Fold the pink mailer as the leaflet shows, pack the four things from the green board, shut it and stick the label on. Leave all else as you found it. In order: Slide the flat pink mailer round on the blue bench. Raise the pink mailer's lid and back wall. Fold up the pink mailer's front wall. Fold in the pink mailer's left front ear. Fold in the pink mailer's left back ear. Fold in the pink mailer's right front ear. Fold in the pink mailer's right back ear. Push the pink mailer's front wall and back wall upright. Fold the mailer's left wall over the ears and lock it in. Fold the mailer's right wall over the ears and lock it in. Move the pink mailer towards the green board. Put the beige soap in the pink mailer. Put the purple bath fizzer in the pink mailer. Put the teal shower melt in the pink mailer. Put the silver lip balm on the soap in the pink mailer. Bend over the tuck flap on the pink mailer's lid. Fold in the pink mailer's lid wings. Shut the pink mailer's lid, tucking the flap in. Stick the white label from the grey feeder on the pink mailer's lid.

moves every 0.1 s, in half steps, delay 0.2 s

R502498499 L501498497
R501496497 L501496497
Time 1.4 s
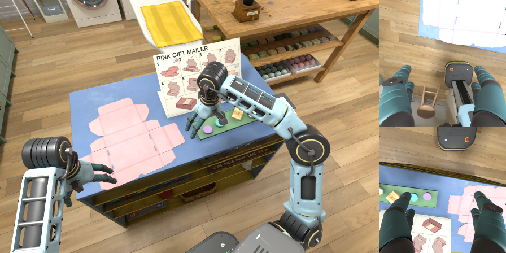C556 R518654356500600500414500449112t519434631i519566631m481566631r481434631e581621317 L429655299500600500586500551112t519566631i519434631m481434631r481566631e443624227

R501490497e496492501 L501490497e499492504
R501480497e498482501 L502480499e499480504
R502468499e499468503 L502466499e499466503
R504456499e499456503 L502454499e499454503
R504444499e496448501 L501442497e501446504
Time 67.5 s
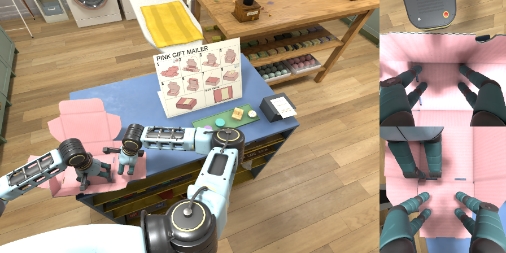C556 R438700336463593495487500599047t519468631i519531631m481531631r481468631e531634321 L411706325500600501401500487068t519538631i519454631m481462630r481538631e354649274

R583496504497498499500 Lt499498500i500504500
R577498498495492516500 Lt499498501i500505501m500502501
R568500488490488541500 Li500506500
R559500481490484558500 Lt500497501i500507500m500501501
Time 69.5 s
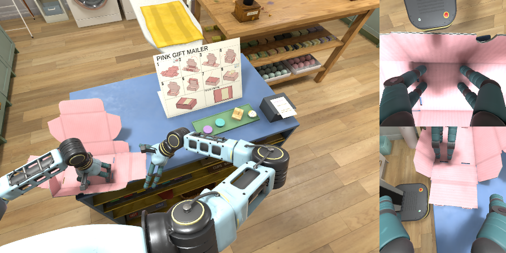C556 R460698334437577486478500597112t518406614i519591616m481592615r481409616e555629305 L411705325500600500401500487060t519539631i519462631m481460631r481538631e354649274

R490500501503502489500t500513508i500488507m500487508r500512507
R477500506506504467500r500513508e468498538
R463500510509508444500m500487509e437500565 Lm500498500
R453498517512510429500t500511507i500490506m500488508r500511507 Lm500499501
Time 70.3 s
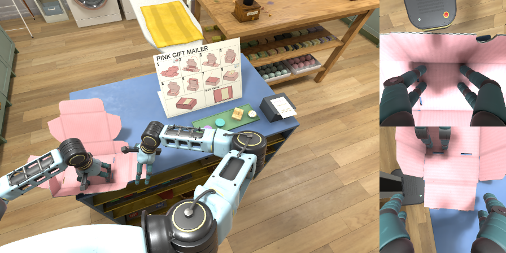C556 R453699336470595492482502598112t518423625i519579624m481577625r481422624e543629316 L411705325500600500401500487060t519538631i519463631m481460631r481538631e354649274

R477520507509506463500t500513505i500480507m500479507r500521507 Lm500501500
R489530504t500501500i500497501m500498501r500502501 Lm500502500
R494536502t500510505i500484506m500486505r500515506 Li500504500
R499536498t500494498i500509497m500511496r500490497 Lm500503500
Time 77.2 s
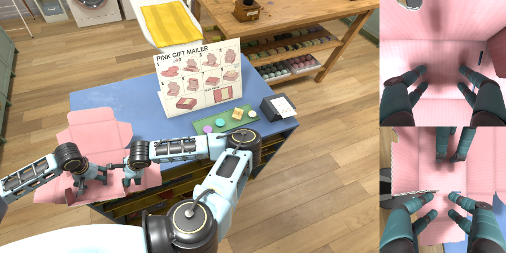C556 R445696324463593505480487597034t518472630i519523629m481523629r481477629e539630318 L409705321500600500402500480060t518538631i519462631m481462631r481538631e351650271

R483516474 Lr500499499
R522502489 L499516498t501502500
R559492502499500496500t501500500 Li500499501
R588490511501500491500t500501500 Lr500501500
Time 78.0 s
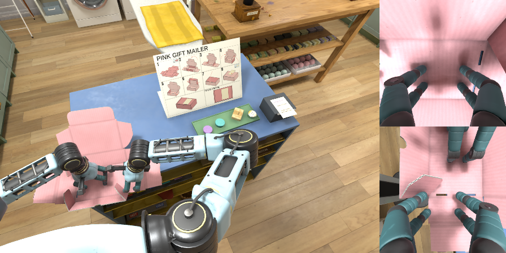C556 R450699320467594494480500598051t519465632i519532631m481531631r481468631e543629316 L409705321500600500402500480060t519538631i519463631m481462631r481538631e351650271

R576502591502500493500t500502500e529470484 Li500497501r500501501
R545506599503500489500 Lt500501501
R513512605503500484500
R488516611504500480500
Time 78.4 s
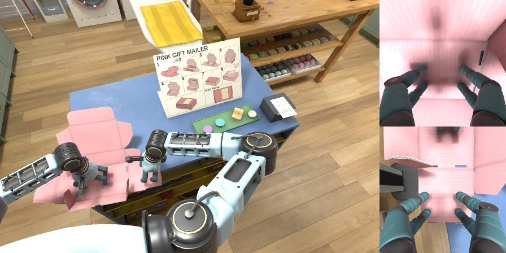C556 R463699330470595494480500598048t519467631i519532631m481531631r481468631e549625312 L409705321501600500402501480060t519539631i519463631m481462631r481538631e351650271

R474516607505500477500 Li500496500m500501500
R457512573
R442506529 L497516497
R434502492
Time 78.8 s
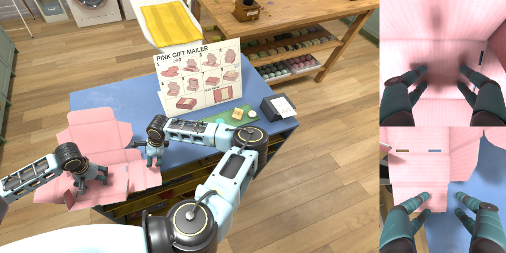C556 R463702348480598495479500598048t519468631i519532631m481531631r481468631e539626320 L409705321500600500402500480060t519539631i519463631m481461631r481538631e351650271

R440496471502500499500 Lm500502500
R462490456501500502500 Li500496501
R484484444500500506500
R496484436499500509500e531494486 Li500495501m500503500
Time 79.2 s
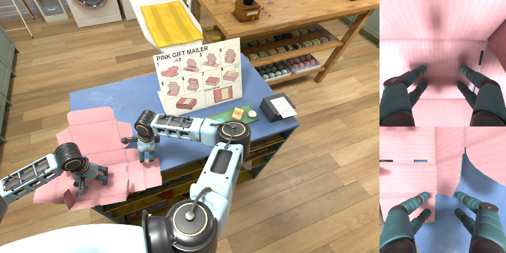C556 R455702348482598496480500598048t519468631i519532631m481531631r481468631e532628323 L409705321500600500402500480060t519538631i519463631m481461631r481538631e351650271

R494484430497500511500e533492485 Lt500501500
R482488432497500516500i500498500 Lt499500500
R469490439495500518500i500497500 Lm500503500r500501500
R452492450494498521500
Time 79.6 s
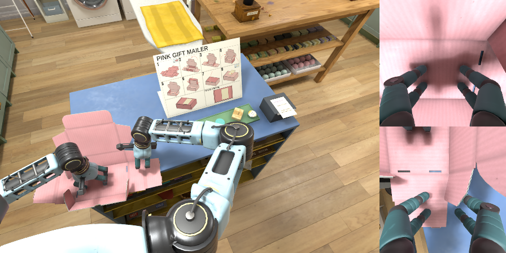C556 R454700341479598497480499598050t519468631i519534631m481531631r481468631e536627321 L409705321500600500402500480060t519539631i519463631m481461631r481538631e351650271

R441494462494498521500i500497500
R434498478495498516500 Lr500502500
R429504490496500514500i500498500 Lt500500501i500494501
R427510503
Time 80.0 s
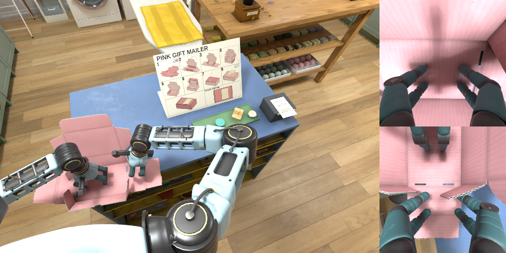C556 R448698332469595494480499598048t519468631i519532631m481531631r481468631e537628320 L409705321500600500402500480060t518538631i519463631m481462631r481538631e351650271

R431514514
R450512514 Lm500501501r500501500
R476506510 Lr500499500
R517498507i500501500 Lt500501500
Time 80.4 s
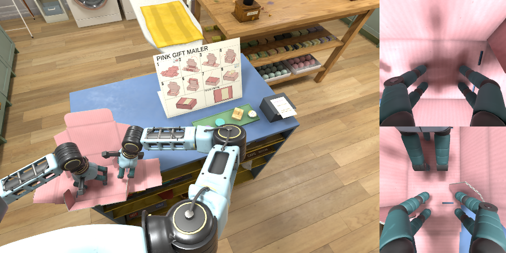C556 R437699332463593493480500598046t519468631i519530631m481531631r481468631e530632323 L409705321500600500402500480060t518538631i519462631m481463631r481539631e351650271

R551492508501500497500i500502501
R576492513500500494500e556472484
R585494514500498494500i500503501e558472479 Lm500501500
R581496509496494508500i500502500
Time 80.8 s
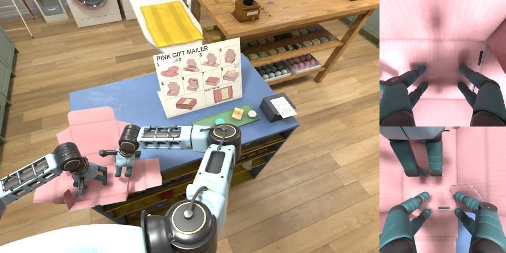C556 R438699333464593493480499598046t519468631i519530631m481531631r481468631e532631322 L409705321500600500402500480060t518537631i519462631m481462631r481538631e351650271

R574498501492490528500
R565500491486486549500
R557502488484486560500
R539500491488490548500 Li500495500
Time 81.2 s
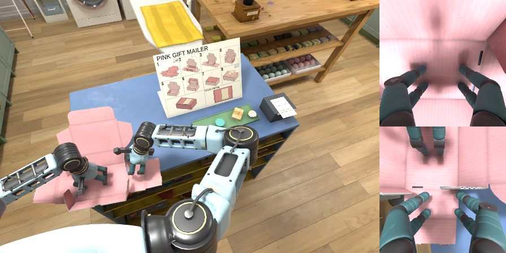C556 R449699335461592491477500597048t519468631i519532632m481531631r481468631e540628318 L409705321500600500402500480060t518538631i519462631m481462631r481539631e351650271

Lt501502500r500499500
R506500500498498513500
R500500500 Lm500499500
Ri500499500 Lr500498500
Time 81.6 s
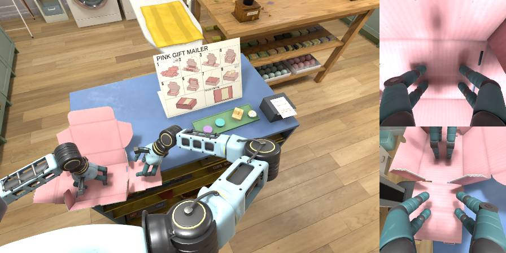C556 R456699333439577482471500596049t519468631i519533631m481531631r481468631e552628309 L409705321500600500402500480060t519538631i519462631m481463631r481539631e351650271

hold
hold
Rt500494500i500506500m500507500r500494500
Rt500482500i500518500m500518500r500482500 Lr500498501
Rt500473500i500529500m500529500r500471500 Lt500502501
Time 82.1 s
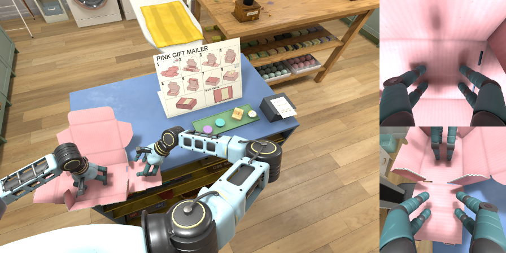C556 R456699333438576481471500596048t519468631i519532631m481531631r481468631e552629308 L409706321500600500402500480060t519538631i519462631m481462631r481539631e351650271

Rt500465495i500533496m500533497r500467497
Rt500462487i500540487m500540487r500460487
Rt500464482i500538481m500538481r500462481
hold
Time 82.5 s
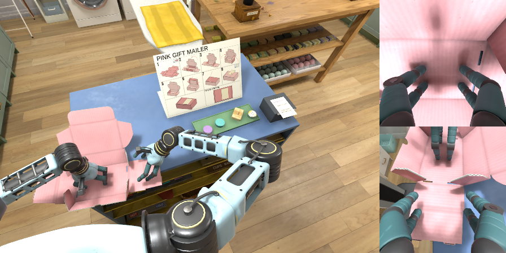C556 R456699333438576481471500596099t519441631i519556632m481556632r481444631e552629308 L409705321500600500402500480060t519538631i519462631m481462631r481539631e351649271

Lr500497500
Lm500499501
R495504504501498502500
R475520519498488507500 Lt499502501i500496501
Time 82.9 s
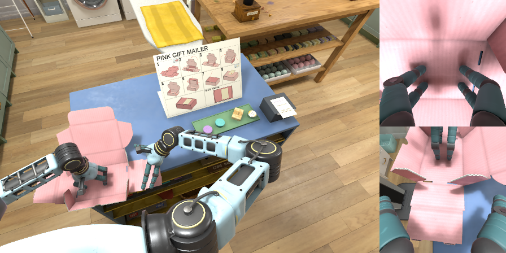C556 R456699333438576481471500596112t519406613i519593614m481592615r481409615e552629308 L409705321500600500402500480060t519538631i519462631m481462631r481538631e351649271

R452536533494480515500
R435540532492476520500 Lt499502500
R430532519492480521500 Lm500498500r500500499
R441518498495486518500 Lr500501500
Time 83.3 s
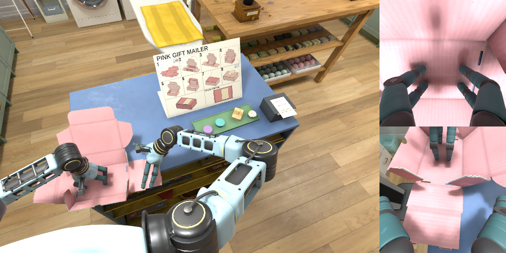C556 R453701335437575478467500594112t519406613i519594613m481592614r481408615e548631311 L409705321500600501402500480060t519538631i519462631m481463631r481537631e351650271

R456508481498490513500 Lr500501500
R475504462501494508500 Lr500501500
R490502451502496506500 Lt500499500
R500502443506498504500
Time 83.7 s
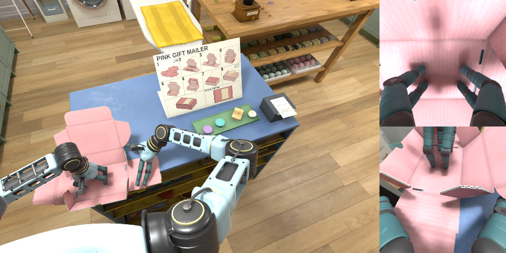C556 R444705337432567469458500591112t519406613i519595612m481592614r481408615e540639314 L409705321500600500402500480064t518540631i519460631m481462631r481537631e351650271

R505504444508502504500e530490484 Lt500498501i500499501
R500510449512508504500
R491514459515518506500i500496503 Lt500497501r500501501
R481514468514530504500i500495504
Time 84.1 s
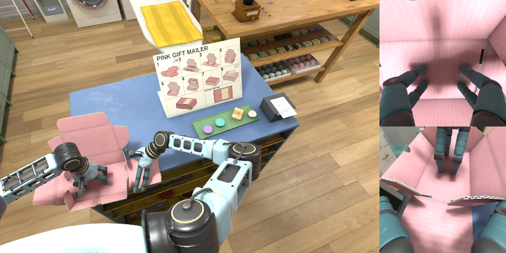C556 R443705329430565470458496591112t519406613i519597610m481592614r481408615e543639312 L409705321500600500402500480064t518540631i519460631m481462631r481538631e351650271

R472510473509536503500i500495504 Li500500501
R474506479503528501500 Lt501496500
Li500501501
Lt501495500
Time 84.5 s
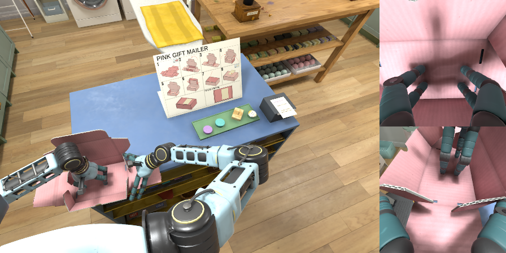C556 R441706325425565488473487595112t519406613i519594613m481592614r481408615e547637309 L409705321500600500402500480064t518540631i519460631m481462631r481538631e351650271

Lr500499500
hold
Lt500496500i500499500
Rt500508505m500494504r500506504 Li500499500r500498500
R493498498492500496500t500514509i500499501 Li500499500r500497499
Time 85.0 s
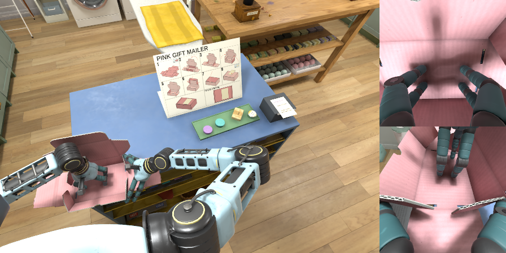C556 R440706324424564491478487597112t518405612i519594613m481592614r481408615e547637309 L409705320500600500402500481061t519539631i519462631m481461631r481540631e351650271

R494494502485502494500m500494504r500506504 Li500499500
R496492506481502494500t500499499m500494503r500506503
R494490508481504494500t501500500m500499501r500501501 Lr500500501
R494490508t501504502i500493506m500494504r500506504 Lt499497500r500501501
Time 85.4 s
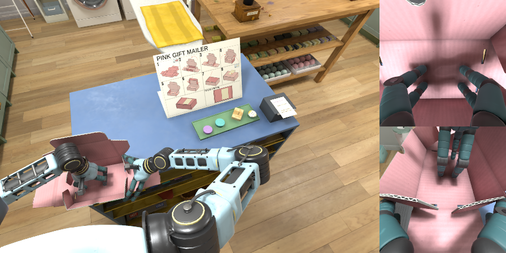C556 R440706324424565489478491597112t518416620i519594613m481586619r481414619e546637310 L409705320500600500402500480059t519538631i519463631m481462631r481537631e351650271

R496488506488504496500t501506504 Li500499501
R496488506i500492507m500494504r500506504 Lr500501500
R496490506t502504502i500492506m500494503r500506503 Li500498501
R496490506
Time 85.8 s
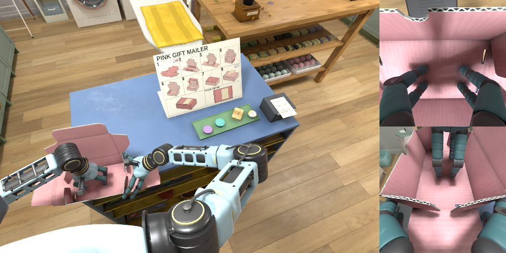C556 R440705325426565486479497598112t517419622i519592615m481581622r481419622e546637310 L409705320500600500402500481059t518538631i519463631m481462631r481538631e351650271

R496492506
Lt500498500i500497501
Ri499497502
R496494501i499498502
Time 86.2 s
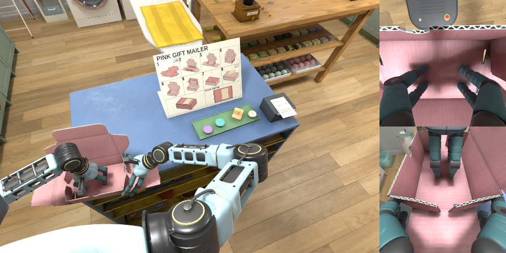C556 R440704326426565486479498598112t517421623i519588618m481576624r481424624e546636311 L409705320500600500402500480058t518537631i519463631m481462631r481538631e351650271

Ri499499501m500501500r500499500
Rt502500500i499501499m500503498r500497498 Lr500501501
Rt502499500i499501499m500504498r500496498 Li500496501m500498501
Rt501499500i500501499m500496504r500504504 Lt500499501
Rm500488506r500512506
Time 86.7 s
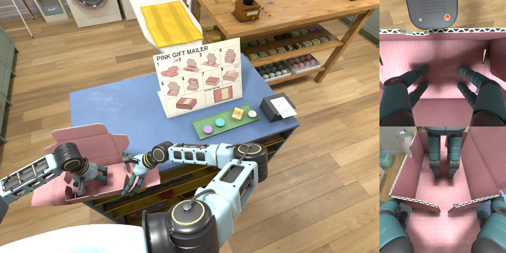C556 R440704326426566485479498598112t518421622i519589617m481578623r481422623e546636311 L409705321500600500402500480058t518537631i519463631m481462631r481538631e351650271

hold
Rm500491504r500509504
Rm500489504r500511504 Li500495501r500502500
Rm500487504r500513504 Lt501500500
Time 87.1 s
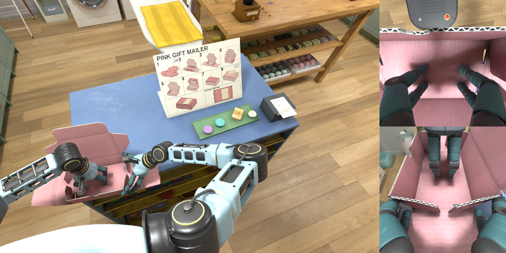C556 R440704326426566485479499598112t517420622i519589617m481570628r481430628e546636311 L409705321500600500402500480058t518537631i519463631m481462631r481538631e351650271

Rm500488504r500512504
hold
Li500494500
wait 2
L497486497500494500500t500488500i500511500m500511500r500489500
L492458496499486496500m500512500r500488500
L481432494496464489500r500488500
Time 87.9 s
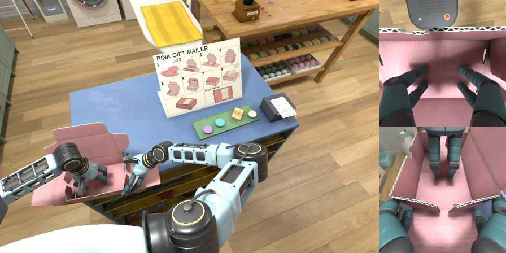C556 R440704326426566485479499598112t517420622i519589617m481568629r481431628e546636311 L409705321500600501402500480058t519536631i519462631m481463631r481537631e351650271

L469418489494442483500r500495500e461478477
L457422485493424477500t500495499i500507498m500507498r500493498
L453430484489414474500t500487496i500518494m500519494r500482494
Ri500499501m500492503r500509503 L451438485489412472500t499500500i500501500m500501500r500499500
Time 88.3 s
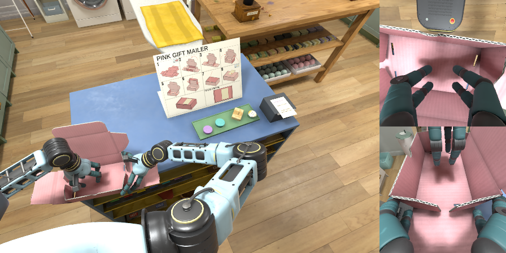C556 R439703326426566485480500598112t518420622i519590616m481567629r481432629e546636311 L406696320506600499408505462036t519526631i519473631m481474631r481527631e348648269

L451442485489412472500t500504501m500496501
Rr499508503 L446444484491412471500
L441444481492414469500t500503501
L434452478500428466500
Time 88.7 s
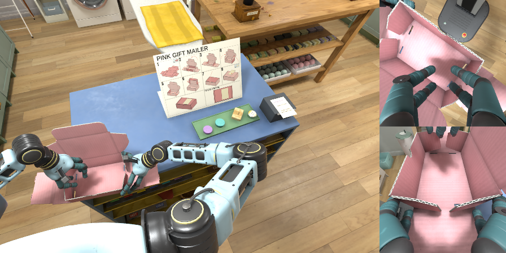C556 R439703326426566485480500598112t518420622i519590617m481567629r481432629e546636311 L399687318521598500436514424030t519523631i519478630m481478630r481522630e340646261

R499500498 L424464474508448466500
L406480470522478465500
L390494467537504465500
L374502461550524465500
